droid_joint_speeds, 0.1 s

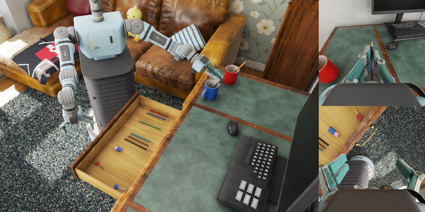R joints 69 0 45 0 -115 0, 552 -212 155, 0 0 -100, 0 -100 0, 120. L joints 27 54 105 14 -75 41, 517 544 284, 75 54 -39, 59 -81 0, 6. Torso joints 167. Camera 1423 -44 1139, -67 19 -72, 28 96 0

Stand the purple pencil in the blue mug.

[0.00, 0.00, 0.01, 0.00, -0.01, 0.00, 0.00, 0.06, -0.07, -0.01, -0.06, -0.08, -0.05, 1.00, 0.000]
